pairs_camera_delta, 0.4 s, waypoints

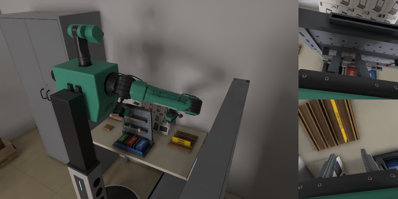R 187 218 1607, 8 86 50, -59 45 -67, 59. L -168 124 1611, 37 32 87, 87 21 -45, 32. Base. Camera 1149, -4 -88 -48

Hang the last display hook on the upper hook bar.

R: position x=+0 y=+0 z=+0 | L: position x=-18 y=-72 z=-57 rotation rx=-1.2 ry=+1.5 rz=+0.5 | base forward=+0 left=+0 turn_left=+0.0
